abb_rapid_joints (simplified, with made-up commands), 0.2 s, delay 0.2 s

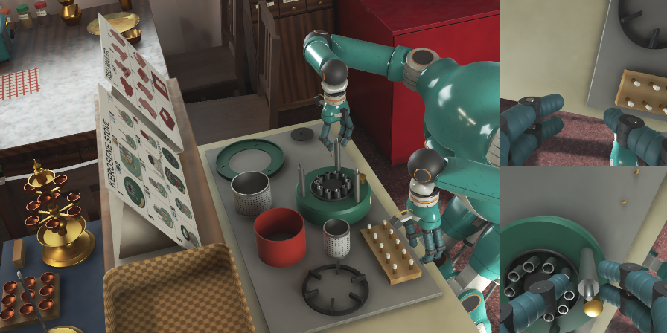R joints 113 69 -57 125 106 -100 -118, 403 -145 171, 1 0 -100, -92 -39 -1, 25, tips 0 -22 146, 12 21 147, -12 21 146. L joints 145 108 -97 118 -68 99 -42, 400 370 214, -1 0 -100, 14 -99 0, 35, tips 0 27 145, 12 -26 146, -12 -26 147. Torso joints 355. Base. Camera 929 1283 1245, -15 -79 -60, -96 26 -11
T_ROB_R: MoveAbsJ [112.9,68.9,-56.9,125.1,106.2,-100.4,-118.4], v10, fine, tool0;
T_ROB_R: g_MoveTo 25.4;
T_ROB_R: Set_thumb [0.0,-21.8,145.7];
T_ROB_R: Set_index [11.5,20.6,146.9];
T_ROB_R: Set_middle [-11.5,20.8,146.3];
T_ROB_L: MoveAbsJ [144.8,108.5,-96.7,118.5,-68.3,98.7,-42.1], v10, fine, tool0;
T_ROB_L: g_MoveTo 35.5;
T_ROB_L: Set_thumb [0.0,26.7,145.2];
T_ROB_L: Set_index [11.5,-25.7,146.5];
T_ROB_L: Set_middle [-11.5,-26.0,147.0];
Set_torso [354.7];
Set_base [0.0,0.0,0.0];

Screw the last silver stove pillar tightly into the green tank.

T_ROB_R: MoveAbsJ [113.0,68.9,-57.0,125.1,106.2,-100.4,-118.4], v10, fine, tool0;
T_ROB_R: g_MoveTo 13.2;
T_ROB_R: Set_thumb [0.0,-14.8,145.7];
T_ROB_R: Set_index [11.5,14.6,146.9];
T_ROB_R: Set_middle [-11.5,15.3,146.5];
T_ROB_L: g_MoveTo 35.3;
T_ROB_L: Set_thumb [0.0,26.6,145.2];
T_ROB_L: Set_index [11.5,-25.6,146.5];
T_ROB_L: Set_middle [-11.5,-26.1,146.9];
Set_base [0.0,-0.2,0.0];
